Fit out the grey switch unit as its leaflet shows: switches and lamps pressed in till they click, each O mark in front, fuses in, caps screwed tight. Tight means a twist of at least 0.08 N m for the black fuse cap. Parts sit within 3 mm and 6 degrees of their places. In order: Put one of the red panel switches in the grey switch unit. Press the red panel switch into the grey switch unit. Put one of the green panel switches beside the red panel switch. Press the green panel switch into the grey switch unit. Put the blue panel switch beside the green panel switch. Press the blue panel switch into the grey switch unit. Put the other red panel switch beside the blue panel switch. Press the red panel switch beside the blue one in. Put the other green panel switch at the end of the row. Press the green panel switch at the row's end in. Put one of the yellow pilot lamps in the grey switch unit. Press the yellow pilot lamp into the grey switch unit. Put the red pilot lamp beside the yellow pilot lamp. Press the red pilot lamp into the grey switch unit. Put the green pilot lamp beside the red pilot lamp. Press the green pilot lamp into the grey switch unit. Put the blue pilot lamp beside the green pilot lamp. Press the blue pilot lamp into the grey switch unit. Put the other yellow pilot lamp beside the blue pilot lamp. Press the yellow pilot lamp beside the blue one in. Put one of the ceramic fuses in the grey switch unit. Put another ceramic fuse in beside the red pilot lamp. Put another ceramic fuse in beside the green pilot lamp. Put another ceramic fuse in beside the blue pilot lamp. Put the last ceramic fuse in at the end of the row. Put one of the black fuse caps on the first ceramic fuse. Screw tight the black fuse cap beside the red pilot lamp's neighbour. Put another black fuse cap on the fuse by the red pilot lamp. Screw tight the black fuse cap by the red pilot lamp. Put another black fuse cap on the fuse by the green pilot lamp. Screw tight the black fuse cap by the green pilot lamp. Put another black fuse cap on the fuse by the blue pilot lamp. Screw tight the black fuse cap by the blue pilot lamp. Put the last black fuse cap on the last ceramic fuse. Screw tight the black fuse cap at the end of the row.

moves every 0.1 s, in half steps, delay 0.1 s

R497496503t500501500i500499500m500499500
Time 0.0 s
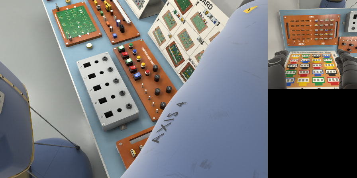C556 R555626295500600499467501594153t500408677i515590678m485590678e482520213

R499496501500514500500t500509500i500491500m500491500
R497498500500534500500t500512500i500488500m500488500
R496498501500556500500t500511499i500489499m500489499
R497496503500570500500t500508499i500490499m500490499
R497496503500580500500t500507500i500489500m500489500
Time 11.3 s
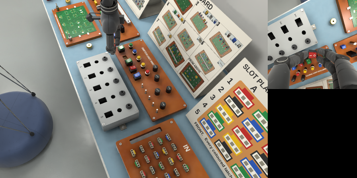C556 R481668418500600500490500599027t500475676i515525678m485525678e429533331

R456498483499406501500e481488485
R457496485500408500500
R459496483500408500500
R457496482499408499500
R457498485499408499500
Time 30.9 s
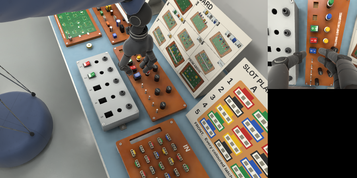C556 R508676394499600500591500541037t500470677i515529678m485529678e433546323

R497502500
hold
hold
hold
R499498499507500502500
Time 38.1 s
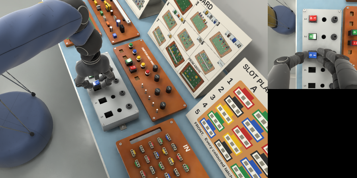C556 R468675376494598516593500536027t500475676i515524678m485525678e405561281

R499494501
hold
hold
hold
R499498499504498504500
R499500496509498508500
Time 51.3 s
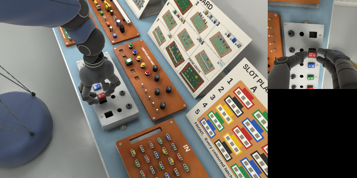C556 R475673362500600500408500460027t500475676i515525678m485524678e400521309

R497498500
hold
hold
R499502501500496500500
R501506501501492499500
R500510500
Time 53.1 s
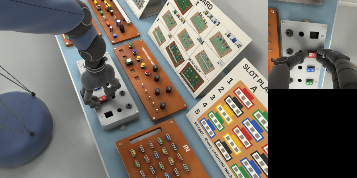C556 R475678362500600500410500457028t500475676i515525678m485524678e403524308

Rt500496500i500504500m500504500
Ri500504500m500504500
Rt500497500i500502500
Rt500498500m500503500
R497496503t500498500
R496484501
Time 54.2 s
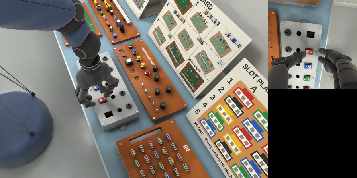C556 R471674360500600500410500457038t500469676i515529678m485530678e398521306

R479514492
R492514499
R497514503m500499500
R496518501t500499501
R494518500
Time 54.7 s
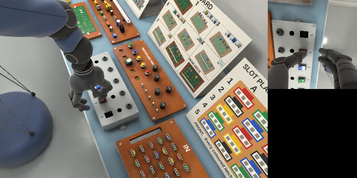C556 R467676358501600500410501457037t500470675i515530678m485530678e396523303

R494516500
Rt500497502
Rt500497503
Rt500496503
hold
Rt500495503
hold
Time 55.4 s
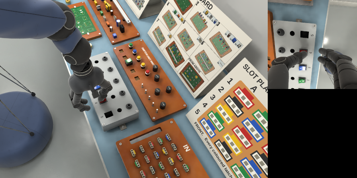C556 R468676358503600501410503457036t500471676i515530678m485529678e395523302

R494514500t500497502
R494504500t500501501i500498500m500497500e515498514
R496490504497502505500t500498501i500499500m500499500e510492518
R506474519498518504500e513490521
R517460538500540503500m500501500
R525466550500564503500
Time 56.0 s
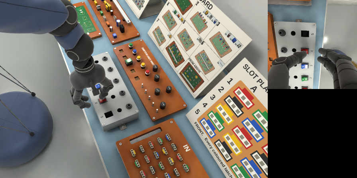C556 R469673361501600501406501465036t500470677i515529678m485528678e395522304

R525482553500580503500t500501500
R528494550499588501500
R527496548500590500500e544524517
R525496550500590500500
R524496551500588500500
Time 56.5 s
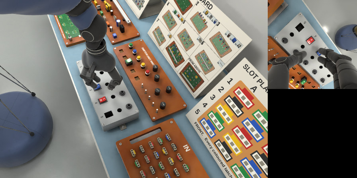C556 R476670374500600500408500540036t500471677i515529678m485529678e405524309

R527496551500590500500t500499500
R527498551501594499500
R527498551501594499500
R527496551500594500500
R528496553500594500500e542518532
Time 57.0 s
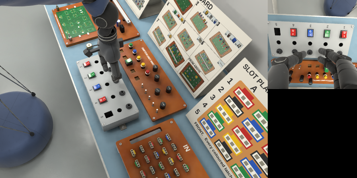C556 R484670387500600500469500595037t500470677i515529678m485529678e416530314

R529496554500594500500
R528496553500594500500
R527496551501594499500
R527498551501594499500
R527500551501594499500
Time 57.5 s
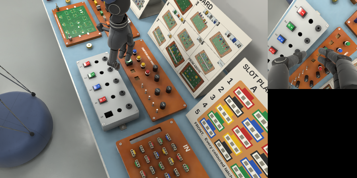C556 R492670401500600500553500585037t500470677i515529678m485529678e426535324

R528506553500582500500
R528512553500564500500
R519518539501540499500
R509520519501518499500
R500516503
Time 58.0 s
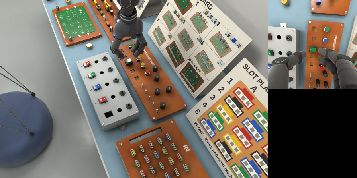C556 R499674413499600500591501541037t500470677i515529678m485529678e436540334

R497508500
R496504501
R497502503
R499502501
hold
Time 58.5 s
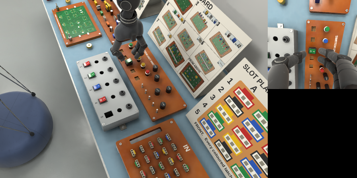C556 R499677414500600500591500541037t500470677i515529678m485529678e437541335

hold
hold
hold
R494504502
R494512502
R493518501
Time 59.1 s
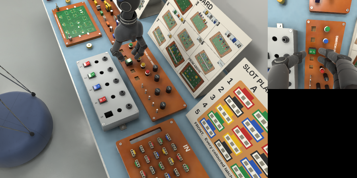C556 R499678414500600500591500541037t500470677i515529678m485529678e437542335

R496522501
R496520501
R497516500
R497510500
R497504503
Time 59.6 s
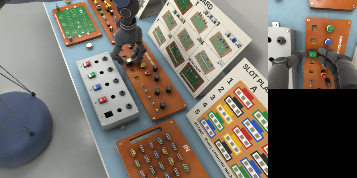C556 R499684414500600500591500541037t500470677i515529678m485529678e439544335

R497500503
hold
R497496500t500505500i500497500m500496500
Ri500496500m500495500
Rt500505500i500496500
Rt500505500i500496500m500495500
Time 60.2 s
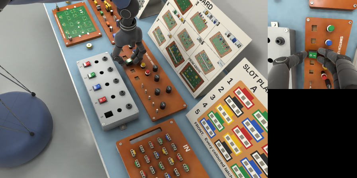C556 R499684414500600500591500541030t500474677i515526678m485525678e440545335

Rt500501500i500496500m500499500
Rt500503499i500499500m500498499
Rt500504498i500498499m500497499
Rt500505498
Ri500497499m500496499
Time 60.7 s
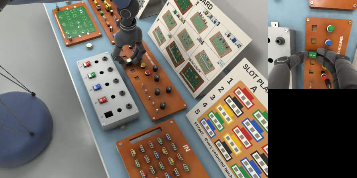C556 R499684414500600500591500541028t500475677i515525678m485524678e440545335

hold
hold
R497484500
R497466500
R495442494
R491426484
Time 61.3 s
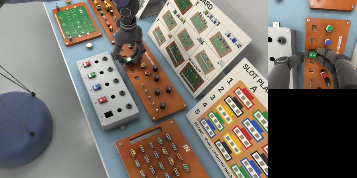C556 R499680414500600500591500541027t500475676i515525678m485524678e437542334

R485432452
R475450421
R471474400
R471490395
R471498395
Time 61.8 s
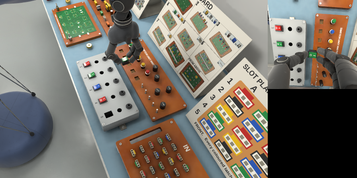C556 R494667396500600501591499541027t500475676i515525678m485524678e425541314

R468498395
R470498396
R471498398
R472500405
R473500412e454528442
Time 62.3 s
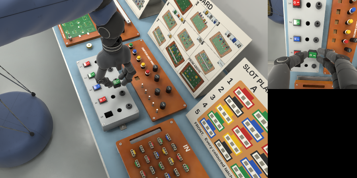C556 R488667371500600501591499541027t500475676i515525678m485524678e413549294

R475502418497500500500e451496463
R478504424e453484474
R483508438e466498477
R487516461e487514482
R494518481
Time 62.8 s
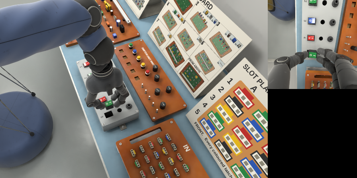C556 R482669349501600501591499541027t500475676i515525678m485524678e399552282

R496514496
R497508500
R497502503
R499500501
hold
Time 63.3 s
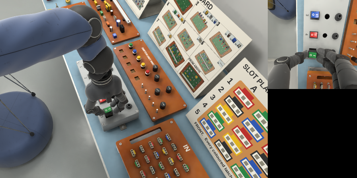C556 R481673347500600500591500541027t500475676i515525678m485524678e400553281

hold
hold
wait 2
R496500501500496500500
R497506503500492500500
R497510503
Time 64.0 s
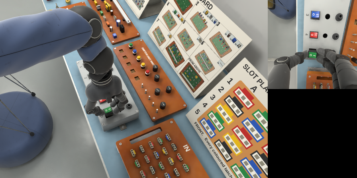C556 R481673347500600500591500542027t500475676i515525678m485524678e400553281

R499512501
R497510500
R497508500
R496504501
hold
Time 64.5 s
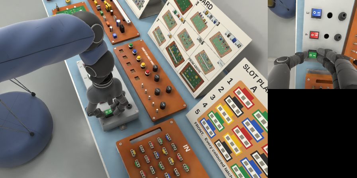C556 R482677347500600500590500544027t500475676i515525678m485524678e401555281

R497498500
hold
hold
R499498501
Rt500503499m500497499
R496498501t500501500i500499500m500499500
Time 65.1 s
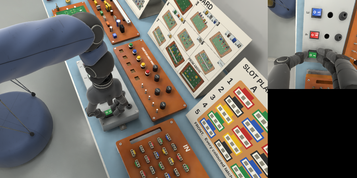C556 R482677347500600500590500544027t500475676i515525678m485524678e402555281

R496498501t500499500i500501500m500501500
Rt500498500i500502500m500502500
Rt500497500i500504500m500504500
Rt500496500i500504500m500504500
Rt500496500i500502500m500504500
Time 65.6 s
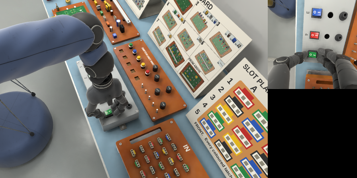C556 R481677347500600500590500544031t500473677i515527678m485526678e401555281

Rm500504500
R497496500t500498500
R499484501
R503474503
R514474509m500499500
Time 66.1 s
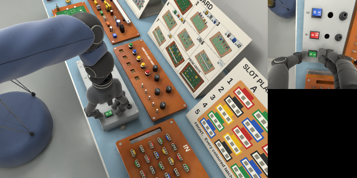C556 R482677347500600500590500544038t500469677i515529678m485530678e401555281

R525484516
R529498515
R526508512i500501500
R512512508
R501512501
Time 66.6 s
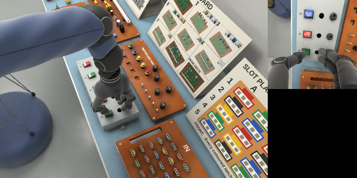C556 R488675350500600500590500544038t500469677i515529678m485530678e406553286

R496512501
R497518500
R499518501
hold
Rt500499502
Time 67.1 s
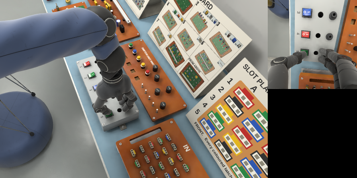C556 R488676350499600499590501544038t500469675i515530678m485530678e408553287

hold
Rt500500502
Rt500500502
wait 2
R497504500t500507501i500495500m500496500
R497490503t500510500
